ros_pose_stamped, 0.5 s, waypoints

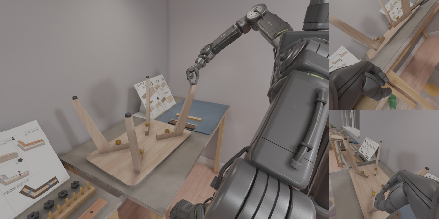R 509 -263 351, -22 38 -90, 87 50 0, 11, tips 14 18 105, 13 48 106, 6 37 54, -9 36 48, -18 35 44. L 302 285 11, 19 -5 -98, -93 29 -20, 13, tips 13 -27 104, 17 -52 106, 3 -52 105, -11 -52 102, -23 -54 92. Base. Camera 142 670 605, 47 -79 -39, -86 -51 -1
right_pose: {position: {x: 0.5090, y: -0.2628, z: 0.3507}, orientation: {x: -0.488, y: -0.844, z: -0.112, w: 0.194}}
right_gripper: {position: 0.0113}
right_thumb: {thumb_x: 0.0140, thumb_y: 0.0184, thumb_z: 0.1046}
right_index: {index_x: 0.0135, index_y: 0.0476, index_z: 0.1059}
right_middle: {middle_x: 0.0056, middle_y: 0.0370, middle_z: 0.0541}
right_ring: {ring_x: -0.0086, ring_y: 0.0359, ring_z: 0.0481}
right_little: {little_x: -0.0178, little_y: 0.0349, little_z: 0.0437}
left_pose: {position: {x: 0.3025, y: 0.2847, z: 0.0112}, orientation: {x: -0.589, y: 0.802, z: -0.078, w: 0.063}}
left_gripper: {position: 0.0127}
left_thumb: {thumb_x: 0.0128, thumb_y: -0.0267, thumb_z: 0.1044}
left_index: {index_x: 0.0174, index_y: -0.0523, index_z: 0.1055}
left_middle: {middle_x: 0.0030, middle_y: -0.0517, middle_z: 0.1051}
left_ring: {ring_x: -0.0108, ring_y: -0.0524, ring_z: 0.1025}
left_little: {little_x: -0.0228, little_y: -0.0540, little_z: 0.0920}
base: {forward: 0.0000, left: 0.0000, turn_left: 0.000}

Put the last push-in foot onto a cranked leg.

right_pose: {position: {x: 0.5087, y: -0.2628, z: 0.3495}, orientation: {x: -0.488, y: -0.844, z: -0.113, w: 0.192}}
right_gripper: {position: 0.0189}
right_thumb: {thumb_x: 0.0136, thumb_y: 0.0123, thumb_z: 0.1047}
right_index: {index_x: 0.0128, index_y: 0.0562, index_z: 0.1054}
right_middle: {middle_x: 0.0055, middle_y: 0.0365, middle_z: 0.0550}
right_ring: {ring_x: -0.0087, ring_y: 0.0359, ring_z: 0.0478}
right_little: {little_x: -0.0178, little_y: 0.0339, little_z: 0.0437}
left_pose: {position: {x: 0.3033, y: 0.2841, z: 0.0111}, orientation: {x: -0.591, y: 0.800, z: -0.081, w: 0.068}}
left_gripper: {position: 0.0128}
left_index: {index_x: 0.0174, index_y: -0.0524, index_z: 0.1053}
left_middle: {middle_x: 0.0031, middle_y: -0.0519, middle_z: 0.1059}
left_little: {little_x: -0.0228, little_y: -0.0539, little_z: 0.0920}
base: {forward: -0.0001, left: 0.0001, turn_left: 0.000}
